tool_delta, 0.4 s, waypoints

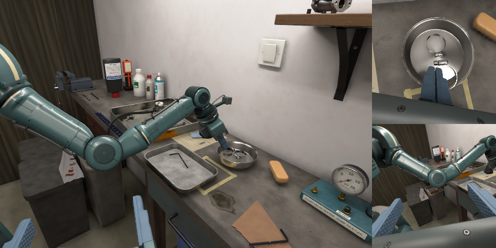R -111 210 182, -30 7 95, 95 -2 30, 110. L 142 376 649, 50 86 13, 27 -1 -96, 1. Camera 445, 1 42 91, 100 -3 0

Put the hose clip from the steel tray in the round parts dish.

R500500500 L501495523501501500499
